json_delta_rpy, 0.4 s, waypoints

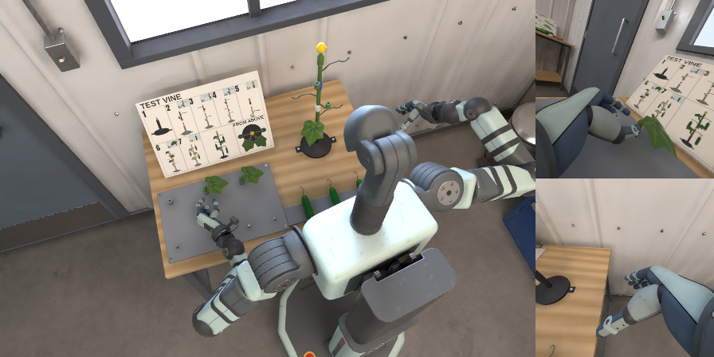R 391 -387 905, 20 62 -76, 82 -53 -22, 81, tips 13 -10 103, 18 89 104, 3 90 105, -11 90 102. L 470 289 792, 88 -42 -24, -46 -88 -15, 12, tips 13 -22 104, 13 -57 105, 5 -36 62, -8 -33 55. Base. Camera -189 280 2091, 44 -14 -89, -43 -90 -7

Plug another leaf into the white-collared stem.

{"right": {"position": {"x": 0.1, "y": 0.1, "z": 0.1}, "rotation": {"roll": 0.2, "pitch": -0.1, "yaw": 0.0}}, "left": {"position": {"x": 12.3, "y": 11.8, "z": -14.0}, "rotation": {"roll": 2.7, "pitch": 4.2, "yaw": 7.0}, "thumb": {"thumb_x": -0.7, "thumb_y": 0.7, "thumb_z": -0.1}, "index": {"index_x": -0.2, "index_y": -0.3, "index_z": 0.0}, "middle": {"middle_x": -0.1, "middle_y": -0.1, "middle_z": 0.3}, "ring": {"ring_x": 0.0, "ring_y": 0.2, "ring_z": -0.1}}, "base": {"forward": -0.1, "left": -0.1, "turn_left": 0.0}}
